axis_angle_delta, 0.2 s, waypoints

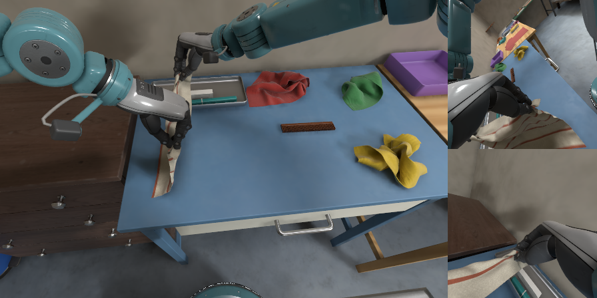R 644 52 946, 5 47 -88, 80 50 32, 0, tips 15 41 125, 23 51 126, 4 47 126. L 437 63 940, 2 0 -100, -17 99 0, 0, tips 16 -38 126, 24 -49 125, 4 -48 126. Base. Head -6 54. Camera 178 -7 1262, 58 -6 -81, -10 -99 0

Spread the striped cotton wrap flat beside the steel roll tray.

right position: -0.1 -2.5 -2.4; rotation: -0.19 0.93 0.30 0.2; thumb: 0.2 1.9 -0.7; index: -0.4 -1.1 -0.5; middle: 0.1 -0.6 -0.4
left position: -0.1 -2.5 -2.3; rotation: -0.81 -0.40 0.44 0.1; thumb: 0.1 -1.9 -0.7; index: -0.3 1.1 -0.5; middle: 0.1 0.5 -0.3
